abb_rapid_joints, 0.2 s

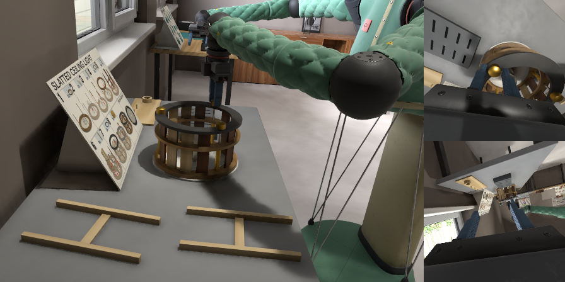R joints 53 81 -63 94 -29 66 90, 702 -524 973, 15 89 -42, -99 17 1, 66. L joints 74 46 -79 117 79 -94 82, 676 154 920, 0 0 -100, -23 97 0, 34. Torso joints 660. Camera 791 1214 1259, -10 -91 -41, -99 8 8
T_ROB_R: MoveAbsJ [53.2,81.1,-63.3,93.7,-29.4,66.5,90.4], vmax, fine, tool0;
T_ROB_R: g_MoveTo 66.3;
T_ROB_L: MoveAbsJ [73.9,46.5,-79.5,116.9,79.5,-93.7,82.4], vmax, fine, tool0;
T_ROB_L: g_MoveTo 34.0;
Set_torso [660.4];

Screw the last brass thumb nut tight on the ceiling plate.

T_ROB_R: MoveAbsJ [53.2,81.1,-63.3,93.8,-29.4,66.5,90.4], vmax, fine, tool0;
T_ROB_L: MoveAbsJ [72.9,46.3,-78.2,116.9,79.1,-94.5,110.6], vmax, fine, tool0;
